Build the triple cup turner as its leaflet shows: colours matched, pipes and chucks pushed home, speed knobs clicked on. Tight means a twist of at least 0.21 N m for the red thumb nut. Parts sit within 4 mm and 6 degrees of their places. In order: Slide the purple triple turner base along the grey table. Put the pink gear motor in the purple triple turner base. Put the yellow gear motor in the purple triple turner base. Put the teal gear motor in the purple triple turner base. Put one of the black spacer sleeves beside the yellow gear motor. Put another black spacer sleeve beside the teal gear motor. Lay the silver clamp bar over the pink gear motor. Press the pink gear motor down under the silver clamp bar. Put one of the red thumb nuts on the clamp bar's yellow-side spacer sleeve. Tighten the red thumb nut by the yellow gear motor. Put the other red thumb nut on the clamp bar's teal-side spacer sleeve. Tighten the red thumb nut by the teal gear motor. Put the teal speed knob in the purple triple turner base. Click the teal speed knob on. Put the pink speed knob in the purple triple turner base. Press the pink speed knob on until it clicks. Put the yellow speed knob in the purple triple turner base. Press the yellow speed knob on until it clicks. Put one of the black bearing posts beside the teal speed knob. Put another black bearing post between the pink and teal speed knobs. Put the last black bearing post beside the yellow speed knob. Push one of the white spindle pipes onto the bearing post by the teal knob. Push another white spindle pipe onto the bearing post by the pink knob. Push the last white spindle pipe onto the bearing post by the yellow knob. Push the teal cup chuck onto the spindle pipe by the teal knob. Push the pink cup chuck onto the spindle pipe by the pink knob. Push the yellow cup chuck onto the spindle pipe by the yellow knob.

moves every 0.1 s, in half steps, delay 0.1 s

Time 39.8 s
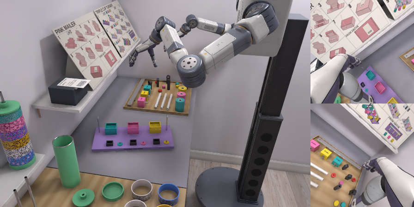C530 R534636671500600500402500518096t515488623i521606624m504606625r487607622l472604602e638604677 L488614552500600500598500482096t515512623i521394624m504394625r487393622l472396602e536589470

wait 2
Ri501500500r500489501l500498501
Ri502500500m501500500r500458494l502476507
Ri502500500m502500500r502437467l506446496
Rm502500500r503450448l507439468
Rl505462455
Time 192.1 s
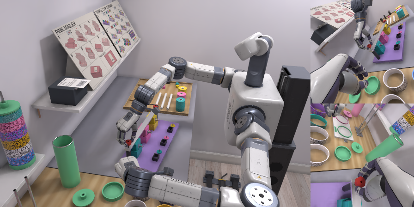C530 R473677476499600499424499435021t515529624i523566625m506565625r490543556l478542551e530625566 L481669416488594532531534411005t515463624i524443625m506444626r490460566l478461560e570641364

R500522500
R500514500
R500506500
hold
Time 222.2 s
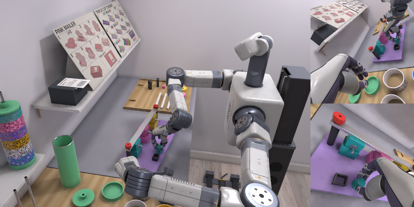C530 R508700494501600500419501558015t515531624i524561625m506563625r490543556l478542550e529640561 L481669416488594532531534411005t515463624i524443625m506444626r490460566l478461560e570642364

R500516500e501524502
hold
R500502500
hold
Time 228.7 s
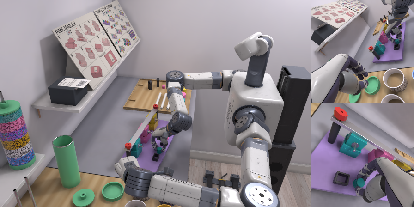C530 R508701494500600500419500558022t515527624i524563626m506565625r490540565l479539559e529642562 L481669416488594532531534411005t515463624i524443625m506444626r490460566l478461560e570641364

Rt500494500m500507500
Ri500506500
hold
hold
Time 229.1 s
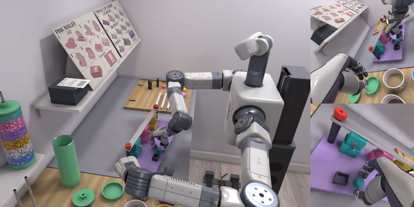C530 R508701494500600500419500558037t515520624i524573626m506572625r490540566l479539559e529642562 L481669416488594532531534411005t515463624i524443625m506444626r490460566l478461560e570641364

Rt500500501
R500488500
R500468500
R509438498
R522410495e500434497
R539386494e506384492
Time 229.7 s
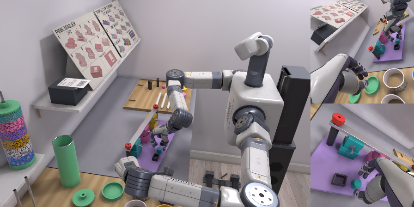C530 R509694494500600500419501558037t515521625i524573626m506572625r490540566l479539559e529637562 L481669416488594532531534411005t515463624i524443625m506444626r490460566l478461560e570641364

R551370499e521340494
R553380529500506500500e538328518
R542412577500512500500e556338555
R524454620500518500500e559380594
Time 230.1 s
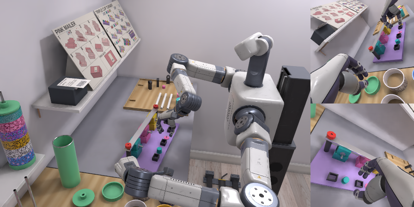C530 R518672496499600500420500560037t515521625i524573626m506572625r490540566l479539559e535607565 L481669416488594532531534411005t515463624i524443625m506444626r490460566l478461560e570641364

R507490647500520497500e551440619
R496514653500522497500e550472624
R492522654500522497500e557484624
R493522653502520499500e563494621
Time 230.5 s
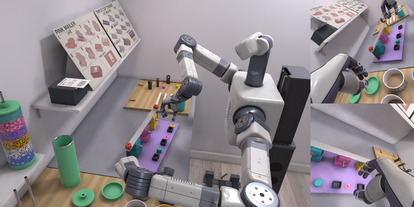C530 R519670523500600499428501569037t515521625i524573626m506572625r490540566l479539559e545598587 L481669416488594532531534411005t515463624i524443625m506444626r490460566l478461560e570641364

R497522650502520499500e563514621
R496524653501520502500e570526621
R495524654501522502500e578532617
R496524653500522500500e586536608
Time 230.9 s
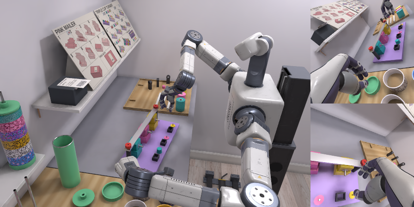C530 R519674551500600499438501578037t515521625i524573626m506572625r490540566l479539559e559602610 L481669416488594532531534411005t515463624i524443625m506444626r490460566l478461560e570641364

R498522652502522499500e591540599
R499524651502520499500e596554592
R498522652503520500500
R498524652501520502500
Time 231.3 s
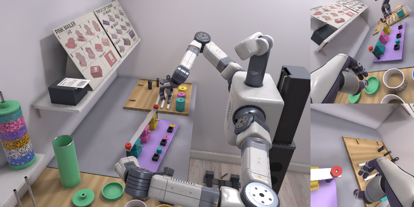C530 R518678580501600499449501586037t515521625i524573626m506572625r490540566l479539559e577611628 L481669416488594532531534411005t515463624i524443625m506444626r490460566l478461560e570641364

R498522652501522502500
R501524652501520502500e590546543
R501522652503520500500e581538532
R499522651503520500500e570542525
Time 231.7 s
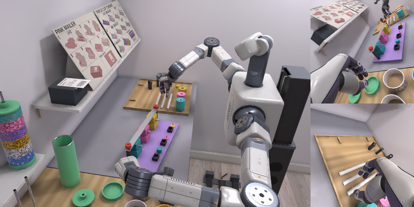C530 R518683609500600499461501592037t515521625i524573626m506572625r490540566l479539559e594620638 L481669416488594532531534411005t515463624i524443625m506444626r490460566l478461560e570641364

R501524652500522500500e561548520
R502524654500522500500
R502524651501520502500
R502522651503520500500
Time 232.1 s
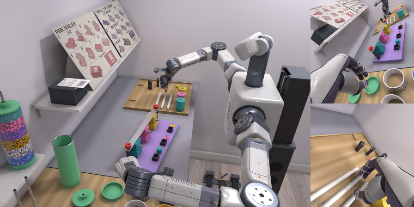C530 R518687637501600499474501596037t515521625i524573626m506572625r490540566l479539559e604628641 L481669416488594532531534411005t515463624i524443625m506444626r490460566l478461560e570641364

R501522649503520500500
R499520643501520502500
R500518629501518502500
R499520599501514502500
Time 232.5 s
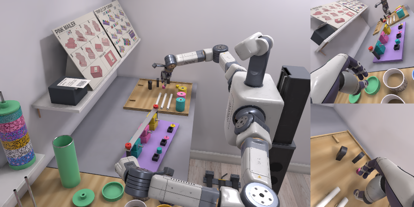C530 R519692665501600499486501599037t515521625i524573626m506572625r490540566l479539559e605631641 L481669416488594532531534411005t515463624i524443625m506444626r490460566l478461560e570641364

R498522564501508502500
R496520529501504502500
hold
hold
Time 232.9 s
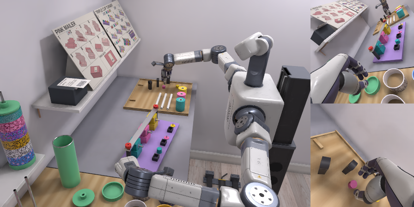C530 R519696677501600499492501600037t515521625i524573626m506572625r490540566l479539559e603631641 L481669416488594532531534411005t515463624i524443625m506444626r490460566l478461560e570641364

R499500498
hold
R499502498
R499512498
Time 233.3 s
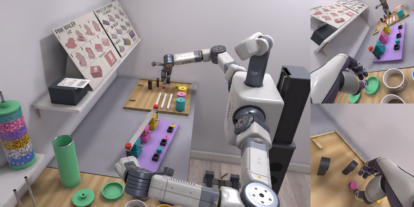C530 R519696677500600500492500600037t515521625i524573626m506572625r490540566l479539559e603632641 L481669416488594532531534411005t515463624i524443625m506444626r490460566l478461560e570641364

R499524498
R499538498
R497544500
R498540501
